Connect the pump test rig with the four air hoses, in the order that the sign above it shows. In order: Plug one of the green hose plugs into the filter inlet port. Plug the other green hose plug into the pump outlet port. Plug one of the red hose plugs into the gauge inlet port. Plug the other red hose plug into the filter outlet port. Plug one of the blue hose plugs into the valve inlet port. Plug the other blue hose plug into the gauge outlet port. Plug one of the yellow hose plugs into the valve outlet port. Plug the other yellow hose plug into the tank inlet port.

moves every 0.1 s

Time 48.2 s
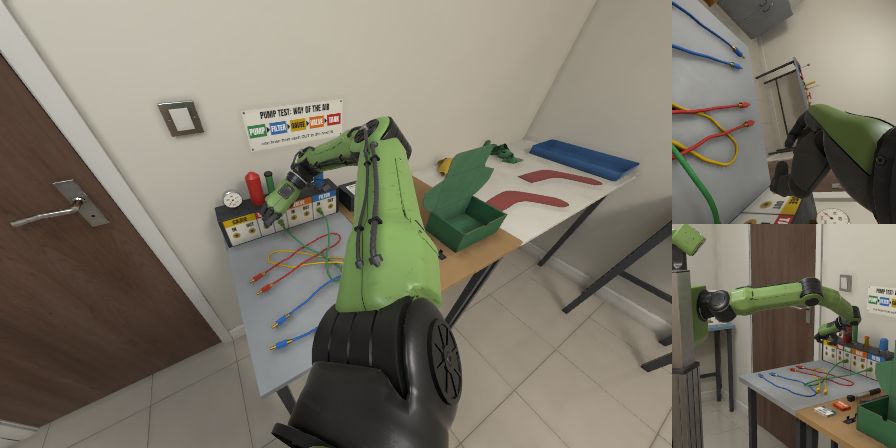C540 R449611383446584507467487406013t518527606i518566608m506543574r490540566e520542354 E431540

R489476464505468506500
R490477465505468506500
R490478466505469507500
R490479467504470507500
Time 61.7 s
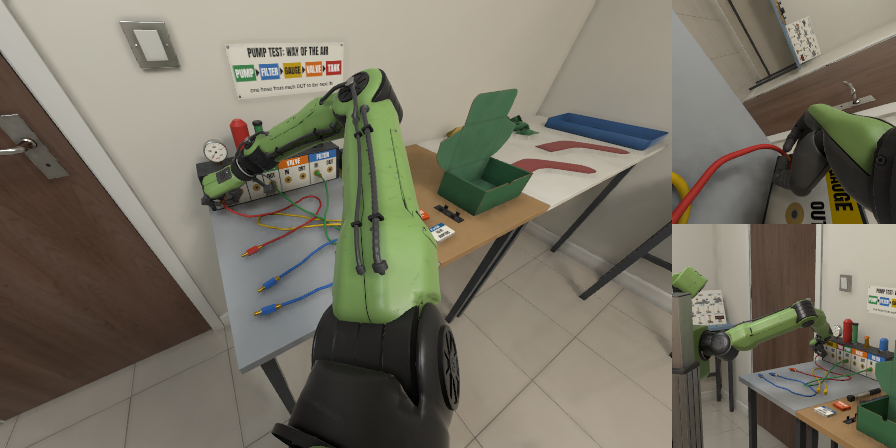C540 R417594383465586538414486451001t518534606i518557608m506543574r490540566e512523350 E431540

R498499505502500497500t500503500i501495500
R498499505502500497500t500499500i500499500
R498500506502500497500t500506496i501493496m500500499r500500499
R499500509502500497500t500513493i502488492m500500497r500500497
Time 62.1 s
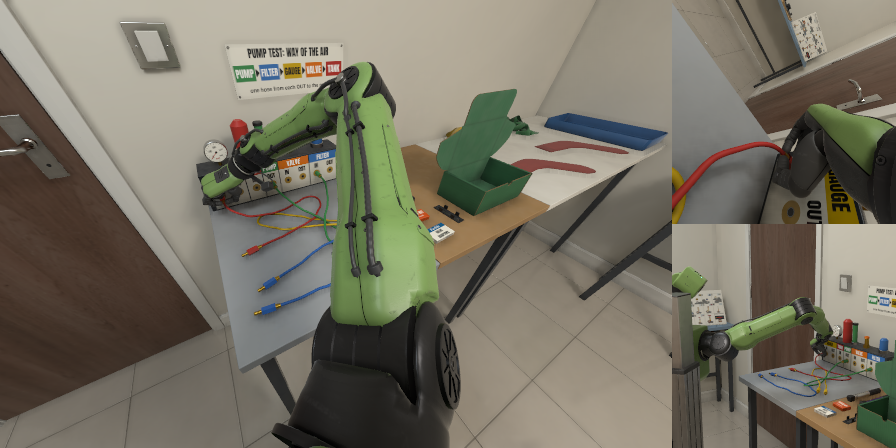C540 R416594385469586539413491451000t518535606i519555608m506543574r490540566e508522349 E431540

R498499511502501497500t501518490i503484490
R497498512502501497500t501517491m500500497r500500497
R497497513503501497500m500500497r500500497
R496498514503501498500m500500497
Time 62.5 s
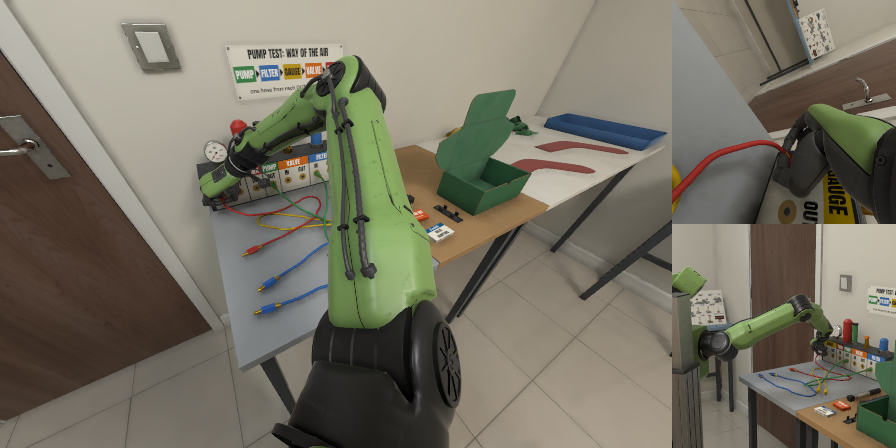C540 R415594386473587541414497450000t519536605i520555607m506544570r490540562e503520349 E431540

R497500514502502498500m500500497r500500497
R499499514502502499500
R499498515m500500497r500501497
hold
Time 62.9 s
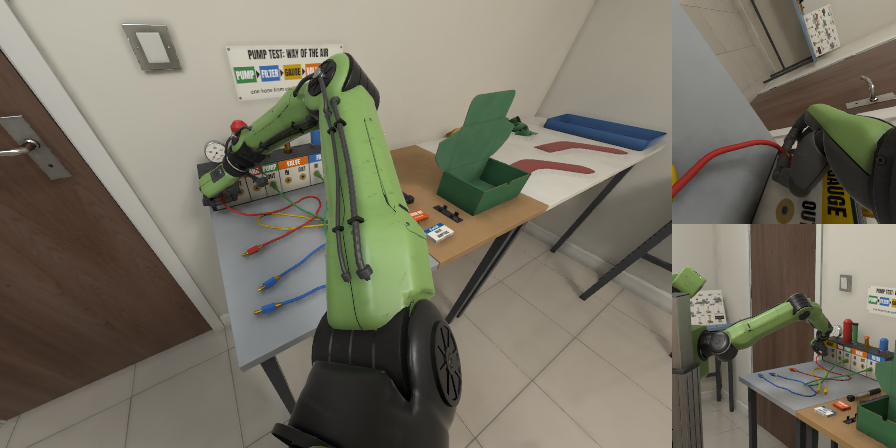C540 R415594387475587542414500450000t520536605i520554607m506544567r490541559e501519348 E431540

R500498512501502502500m500500497r500501498
R501498508500502503500
R502498504498502505500
R503499500497501505500m500501499r500501499
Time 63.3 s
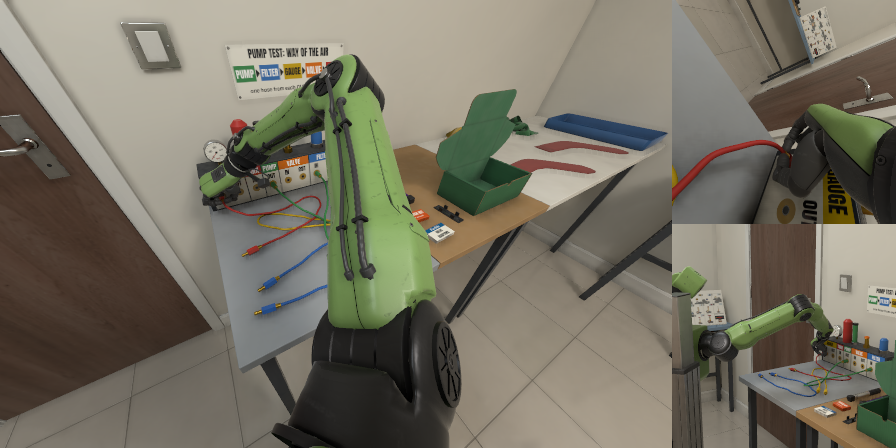C540 R416594386472587541413496450000t519537606i520555607m506544564r490542557e504520348 E431540

R503499499498501504500
hold
hold
R501498499r500501500
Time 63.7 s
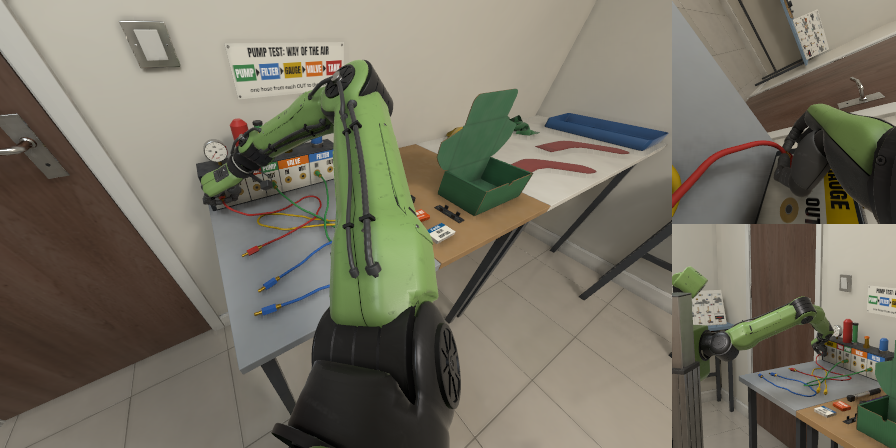C540 R416594385470587540413492451000t518537606i519555608m506545563r490542556e507521348 E431540

R501496498500499501500t501509495i502490493m500500503r500500502
R502491497499497502500t500498499i500503498m500500506r500499505
R504485495498494503500t500491502i499511499m500499510r500497509
R506478491498490504500t499490500i499511498
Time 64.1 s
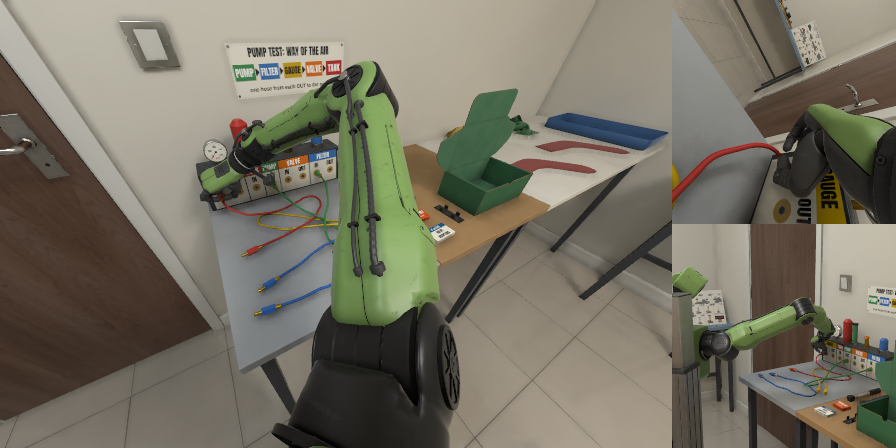C540 R417590384465586536417488446005t518532607i518562607m506544571r490540563e509521349 E431540

R508477489498487504500i499508501m500500505r500499505
R508479490499486504500
R508483490500487504500
R506490493500491502500
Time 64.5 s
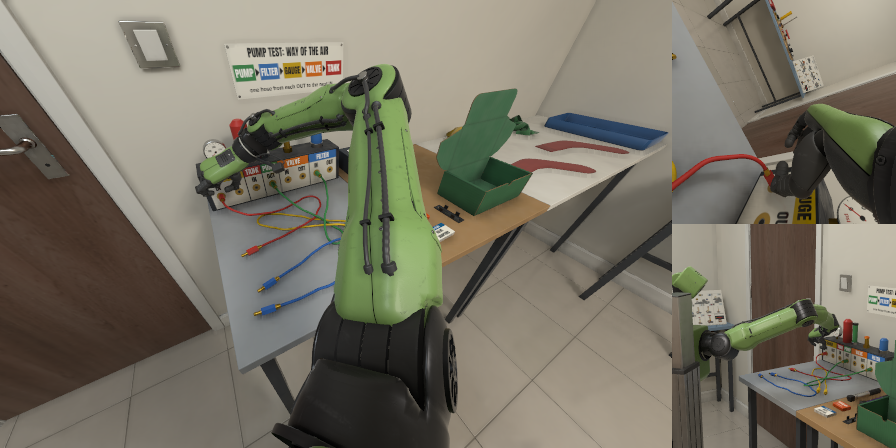C540 R420582379453584527429483431013t517527606i518567608m506544574r490540566e515522349 E431540

hold
hold
hold
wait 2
R500497499
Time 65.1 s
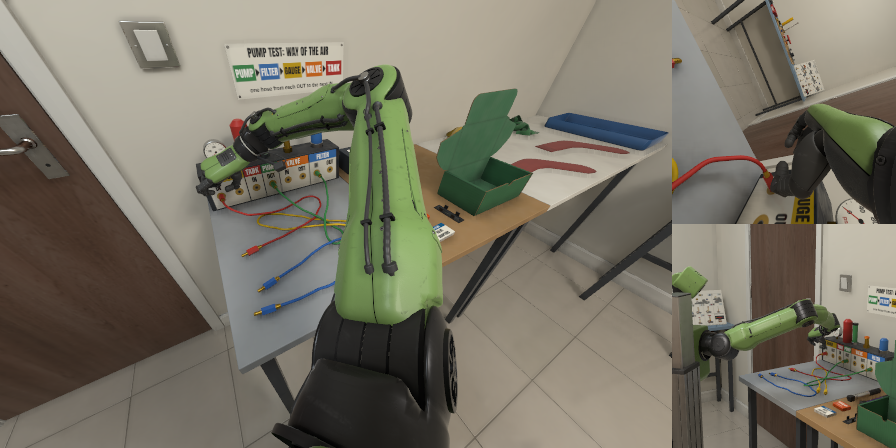C540 R420582379453584526430483430013t517527606i518567608m506544574r490540566e516522349 E431540

R500491499e501492500
R500482500e501483500
R500476499e501478500
R500474499e501477500
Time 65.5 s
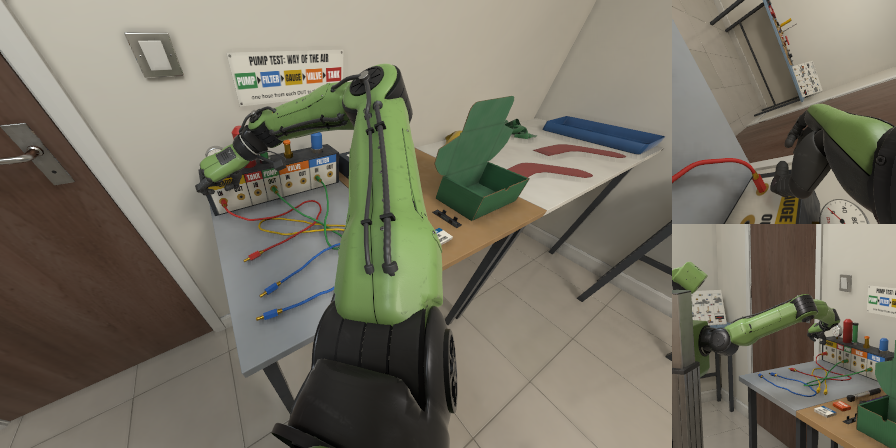C540 R420581379453584526430483430013t517527606i518567608m506544574r490540566e516521349 E431540

R500475500e501477500
R500480500e501480501
R500489500e501486501
Re501495501
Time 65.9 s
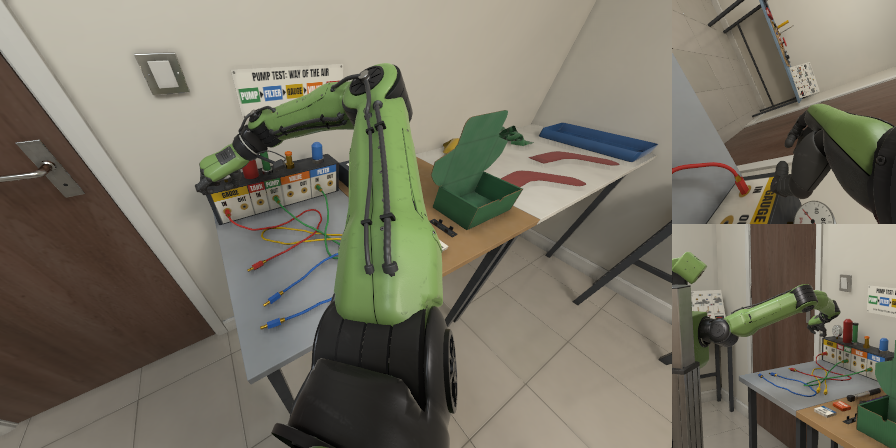C540 R420581379453584526430483430013t517527606i518567608m506544574r490540566e516522349 E431540

hold
R500500500
hold
hold
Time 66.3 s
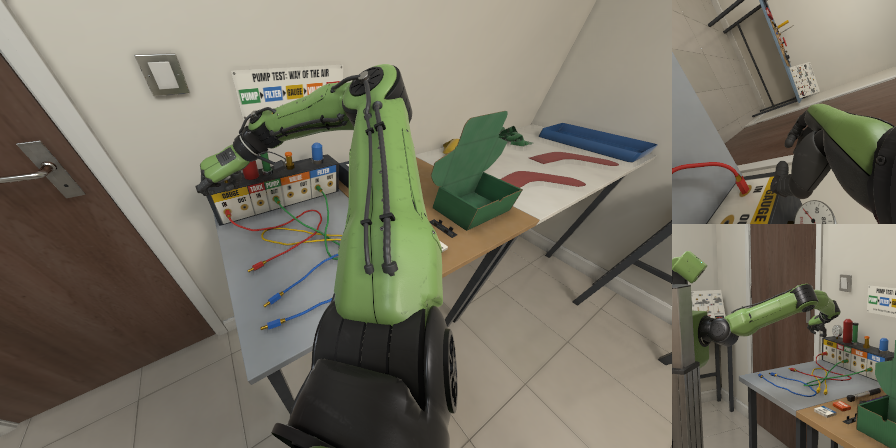C540 R420581379453585526430483430013t517527606i518567608m506544574r490540566e516522349 E431540

R503503495502494499500
R507508491505486498500
R510513486507479498500
R513515481508474498500
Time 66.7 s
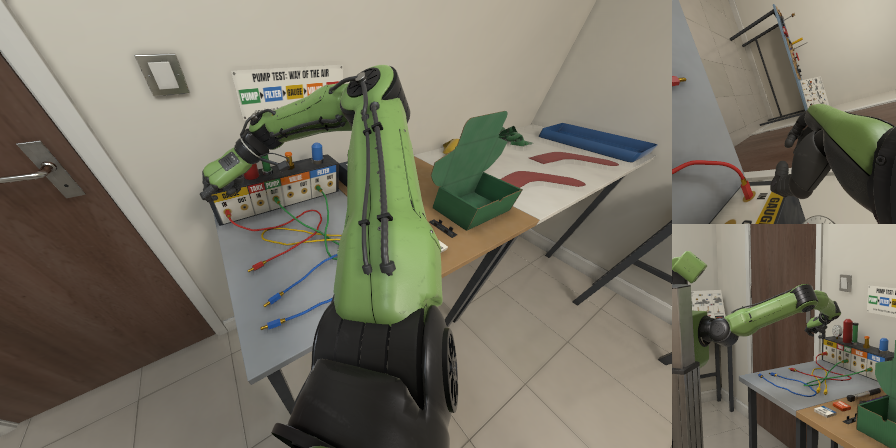C540 R422584375451584523444489418013t517527606i518567608m506544574r490540566e515523349 E431540

R515516479508470498500
R516515479507469499500
R517515478505468501500
R518516478504468502500
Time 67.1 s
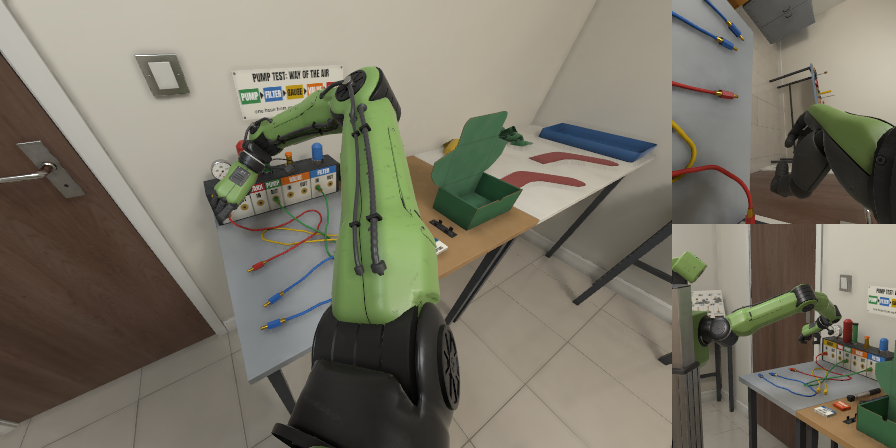C540 R429591366444582507486499401013t517527606i518567608m506544574r490540566e510523350 E431540

R518516479503468503500
R518516479501468504500
R519515478499468505500
R519515478497469506500
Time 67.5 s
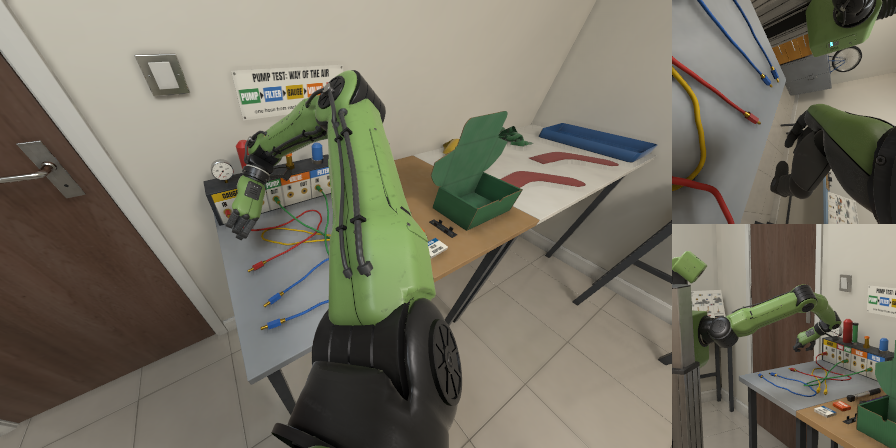C540 R437598356441579481532501405013t517527606i518567608m506544574r490540566e504525350 E431540

R520515478494470507500
R519515479493472507500
R515512483493477507500
R512509487494483506500
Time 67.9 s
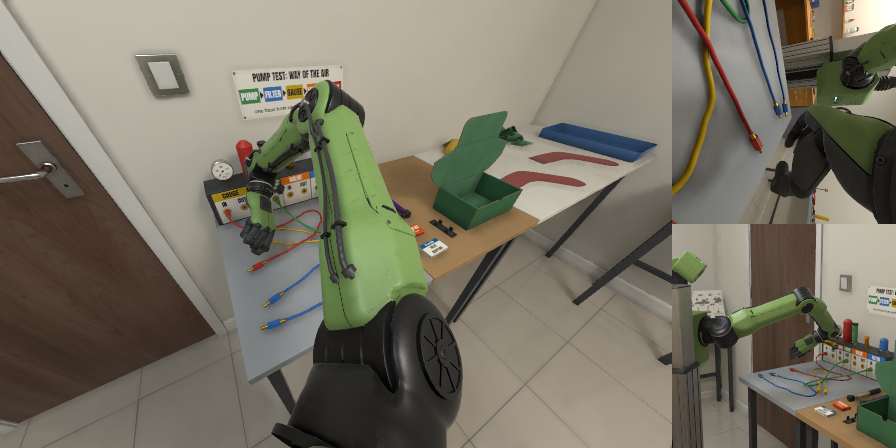C540 R445603347447569451567498426013t517527606i518567608m506544574r490540566e496528350 E431540

R507504493496491503500
hold
hold
hold
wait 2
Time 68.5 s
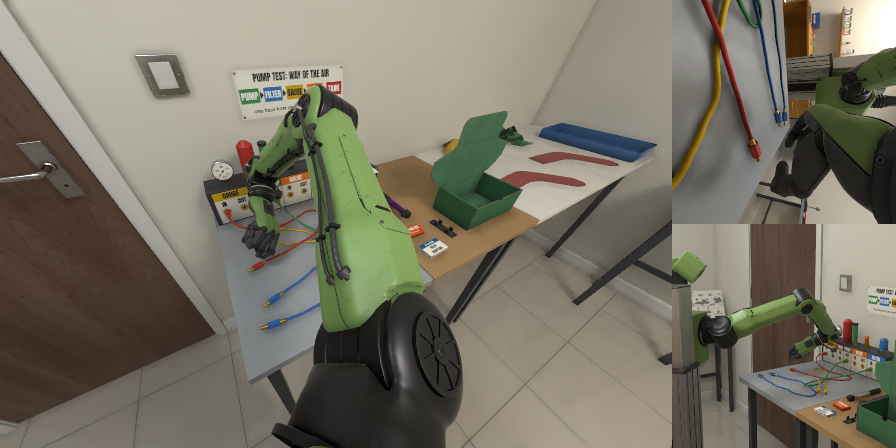C540 R446604345450566444573497431013t517527606i518567608m506544574r490540566e494529350 E431540

hold
hold
R501508499501501500500
R502516498501503501500
R503519498501504501500
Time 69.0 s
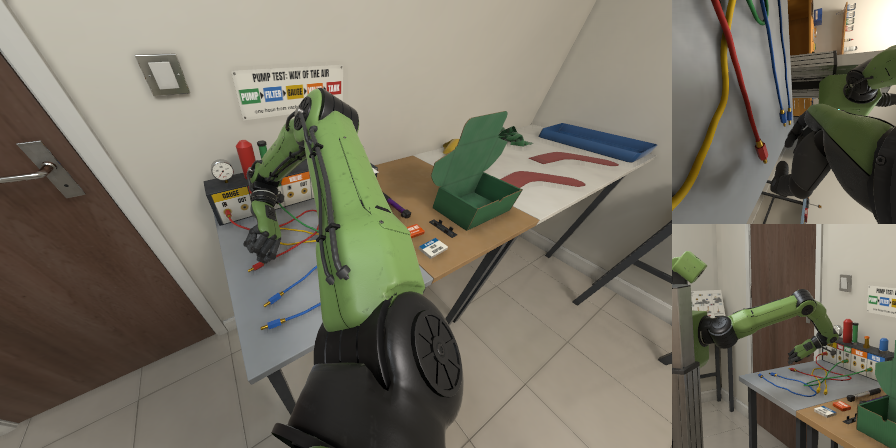C540 R447608344448566446571498430013t517527606i518567608m506544574r490540566e495530350 E431540

R503517499501503500500
R502515500502502499500
R501512499502501499500
R500510499502501499500
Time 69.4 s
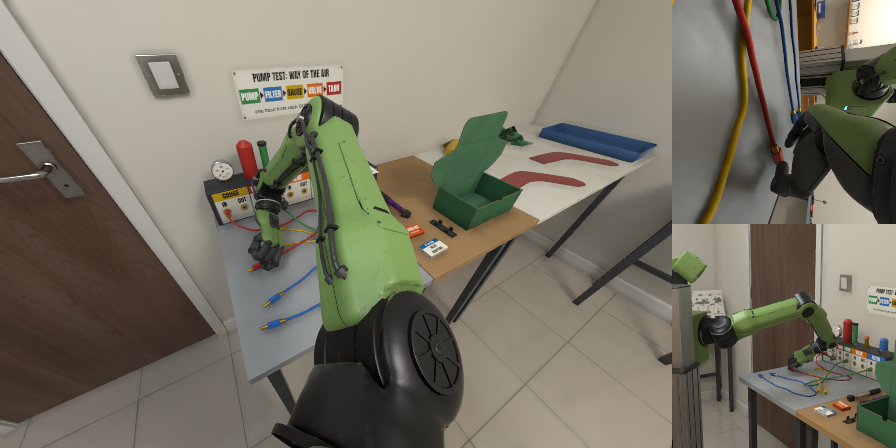C540 R448615344447568449569499427013t517527606i518567608m506544574r490540566e495533351 E431540

R500508500502500499500
R500507500502500499500
R500506500
hold
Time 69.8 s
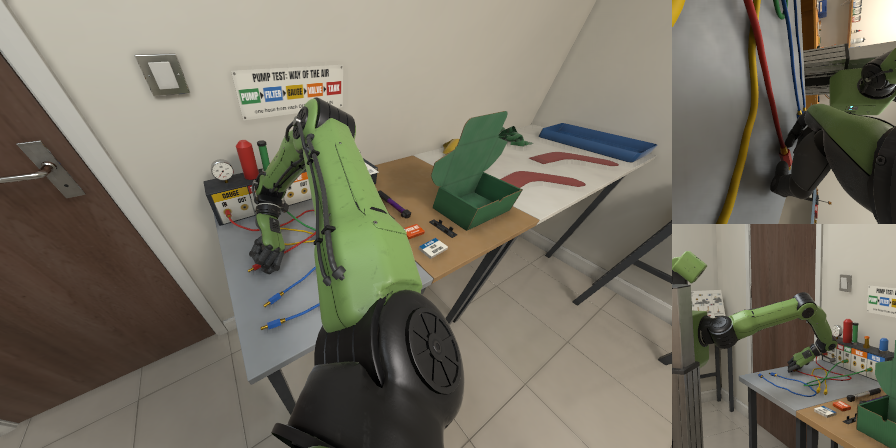C540 R448618344448569450569500427013t517527606i518567608m506544574r490540566e494533351 E431540

hold
Rt500504500i500496500
Rt500505500i500495500
Ri500495500
Ri501495500
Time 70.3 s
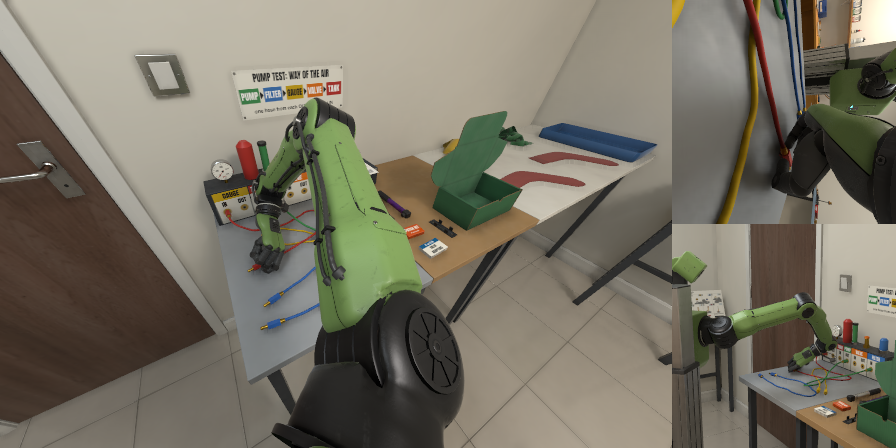C540 R448618344448569451569500427007t517531606i518563608m506544574r490540566e494533351 E431540

Ri501495500
Rt501502500i501495500
Rt501501499i501497498
Rt502510495i502490494m500500497r500500498
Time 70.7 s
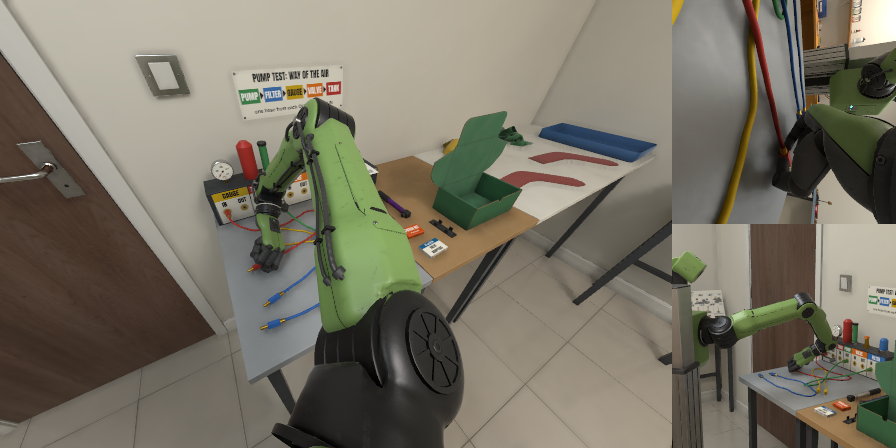C540 R448617344448569451569500427005t518532606i519560608m506544574r490540566e494533351 E431540

Rt502517490i503484489r500500497
Rt502518490i503484490m500500497r500500497
Ri503484490m500500497r500500497
Rt502516491i502486492m500500497r500500497
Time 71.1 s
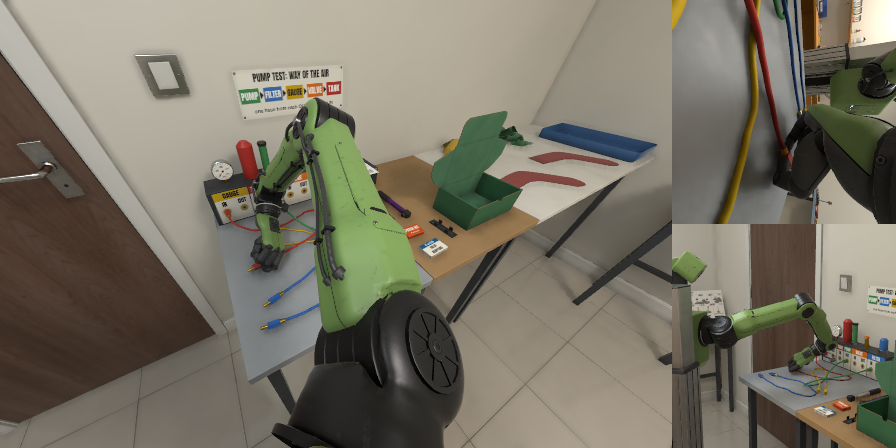C540 R448618344448569451569500427003t517533606i518559607m507544570r490540563e494533351 E431540

R500499499t502518489i503484490m500500497r500500497
R500493499499501500500t502519488i503483489m500500497r500500497
R500487500498501499500t503520488i503481488m500500497r500501497
R501480501497502499500t502515492i502484491m500500497r500501497
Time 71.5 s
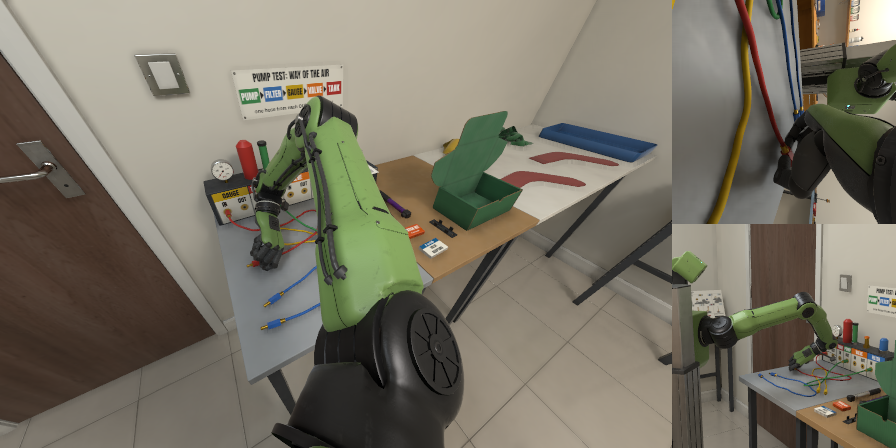C540 R448615344447569450568498427001t518535605i519558607m507544566r490540559e495533351 E431540

R502476502496503499500t501510495i502488494m500500497r500501497
R503476503496504498500t501507497i502491496m500500497r500501498
R504479505496505498500m500501498r500501499
R503488503r500502500
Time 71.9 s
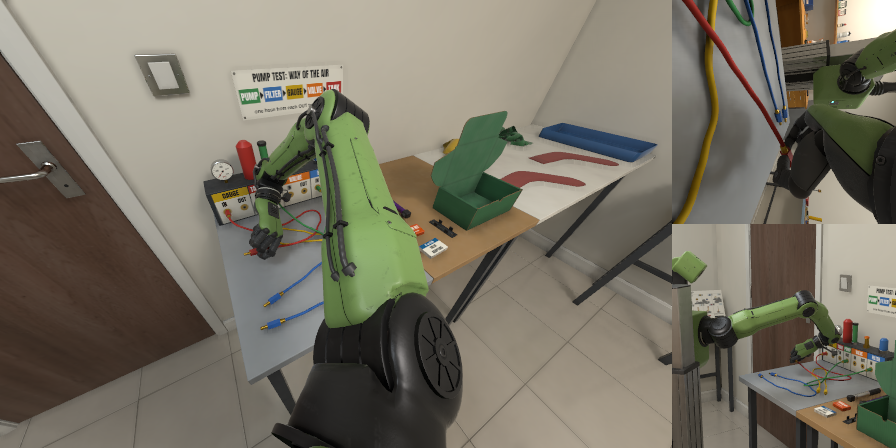C540 R448605346446567449564492423002t518535605i519558608m507544563r490542556e500531351 E431540

R501496501
hold
hold
hold
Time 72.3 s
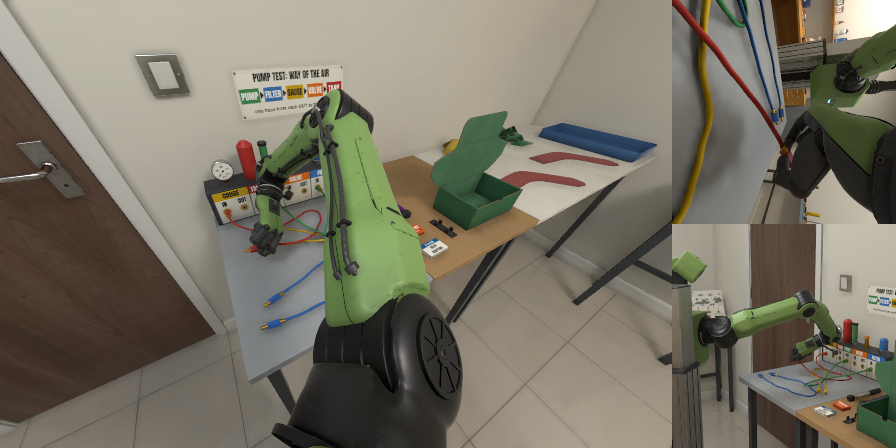C540 R448604346446567449563492423002t518534606i519558608m507545562r490543556e501531352 E431540

B500500494
B500500479
R501500500 B500500461
B500500448
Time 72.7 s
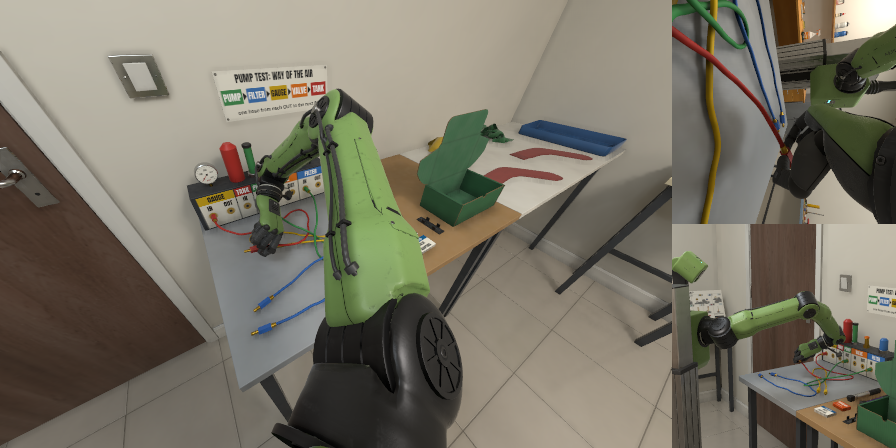C540 R449604346446567449563492423002t518534606i519558608m507545562r490543556e501531352 E431540

B500500448
B500500458
B500500477
hold
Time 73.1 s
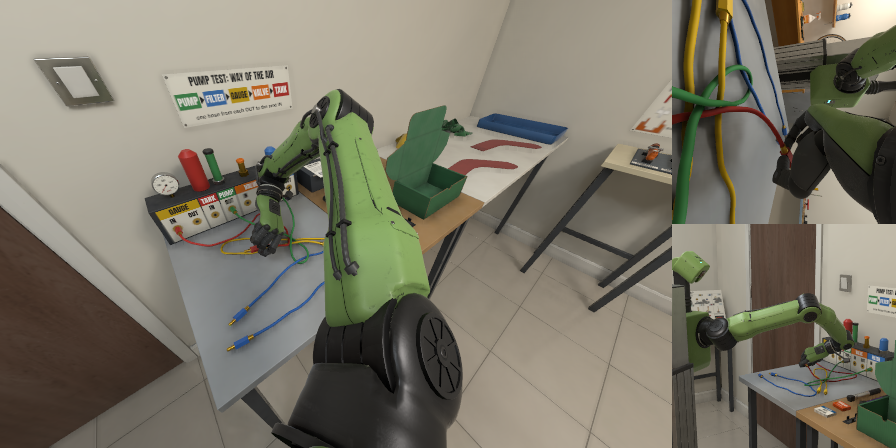C540 R448604346446567449563492423002t518534606i519558608m507545562r490543556e501531352 E431540

hold
hold
hold
hold
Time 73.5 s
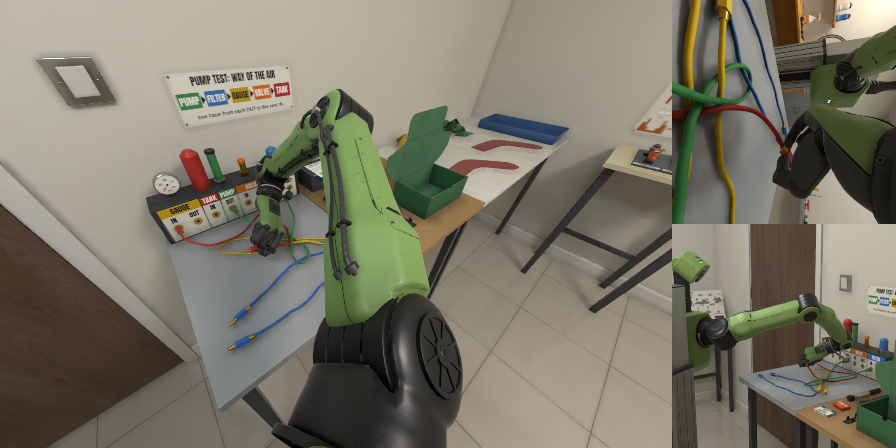C540 R449604346446567449563492423002t518534606i519558608m507545562r490543556e501531352 E431540

R502498511500506499500
R505496524501512497500
R509495537501519496500
R511494545501523496500
